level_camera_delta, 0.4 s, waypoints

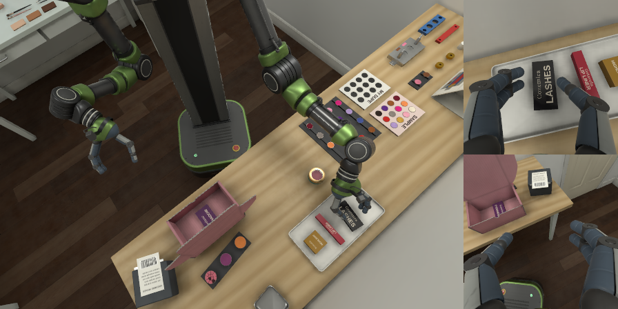R -444 722 288, 22 64 -74, -96 0 -28, 92, tips 0 -55 146, 12 54 146, -12 54 146. L 326 886 147, 34 75 -57, -92 15 -36, 52, tips 0 35 145, 12 -34 147, -12 -34 147. Base. Camera 941, -9 92 39, 100 10 0

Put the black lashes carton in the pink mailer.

R500500500500500500499t500500500i500500500m500500500 L496509494500500500501t500501500i500499500m500500499 B500500500
